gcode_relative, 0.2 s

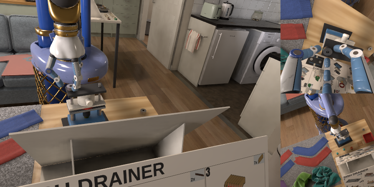R 468 -176 982, 0 0 -100, 45 89 0, 37, tips 0 -26 147, 23 14 147, -23 13 147. Base. Camera 980 -381 1285, -61 61 -52, 65 75 12

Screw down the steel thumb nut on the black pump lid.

G91 G1 X-0.4 Y0.7 Z-3.0 A0.0 B0.0 C25.3 S35.1
M100 (index) -2.1 -1.0 -0.9
M100 (middle) 2.1 -1.1 -0.9
